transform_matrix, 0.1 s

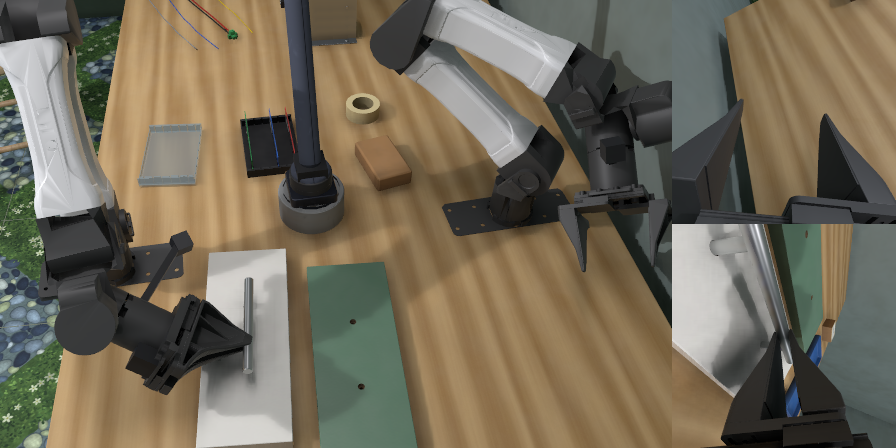R 252 -131 51, 32 81 -50, 6 51 86, 11. L 280 326 130, 82 -13 -56, -42 -80 -43, 75. Camera 742 -112 753, -68 14 -72, 20 98 0
right matrix: -0.945 0.061 0.320 0.252 0.306 0.507 0.806 -0.131 -0.113 0.860 -0.498 0.051; gripper: 0.011
left matrix: 0.390 -0.420 0.820 0.280 -0.585 -0.800 -0.132 0.326 0.712 -0.428 -0.557 0.130; gripper: 0.075

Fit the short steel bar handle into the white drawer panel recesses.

right matrix: -0.945 0.051 0.323 0.252 0.312 0.435 0.844 -0.134 -0.098 0.899 -0.427 0.050; gripper: 0.001
